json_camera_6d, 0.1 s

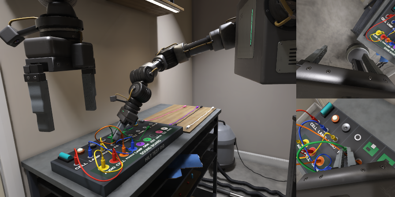R -135 156 775, -49 87 -5, -36 -15 92, 11. L -133 24 331, 5 98 19, 25 -20 95, 110. Base. Camera 364, -5 -98 -19
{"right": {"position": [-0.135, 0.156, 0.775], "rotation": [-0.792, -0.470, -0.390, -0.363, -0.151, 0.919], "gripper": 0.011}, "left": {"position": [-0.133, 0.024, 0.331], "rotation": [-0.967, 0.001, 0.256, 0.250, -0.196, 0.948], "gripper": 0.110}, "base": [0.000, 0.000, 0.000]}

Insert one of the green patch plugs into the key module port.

{"right": {"position": [-0.134, 0.165, 0.778], "rotation": [-0.792, -0.468, -0.391, -0.364, -0.151, 0.919], "gripper": 0.000}, "left": {"position": [-0.133, 0.024, 0.331], "rotation": [-0.967, 0.001, 0.256, 0.250, -0.196, 0.948], "gripper": 0.110}, "base": [0.000, 0.000, 0.000]}
